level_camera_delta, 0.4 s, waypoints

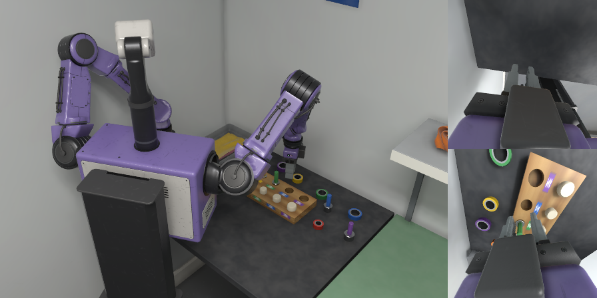R 227 1050 1355, 0 100 0, -28 0 -96, 34. L -227 991 1351, 0 100 0, 71 0 -70, 20. Base. Camera 1159, -1 57 82, 100 2 0

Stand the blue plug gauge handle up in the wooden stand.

R630519408500512500500 L500500500500500500500
